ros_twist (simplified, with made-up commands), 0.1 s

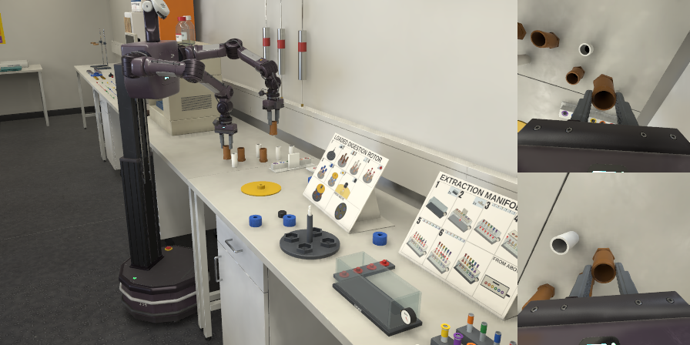R 408 62 92, 0 0 -100, -100 8 0, 37. L 612 223 197, 0 0 -100, 51 86 0, 36. Base. Camera 1477 -2276 810, -34 88 -32, 94 35 -2

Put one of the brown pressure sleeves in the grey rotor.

right_twist: {linear: {x: 0.059, y: -0.045, z: 0.174}, angular: {x: 0.00, y: 0.00, z: 0.00}}
right_gripper: {position: 0.000}
left_twist: {linear: {x: 0.000, y: 0.000, z: 0.000}, angular: {x: 0.00, y: 0.00, z: 0.00}}
left_gripper: {position: 0.000}
cmd_vel: {linear: {x: 0.000, y: 0.000}, angular: {z: 0.00}}
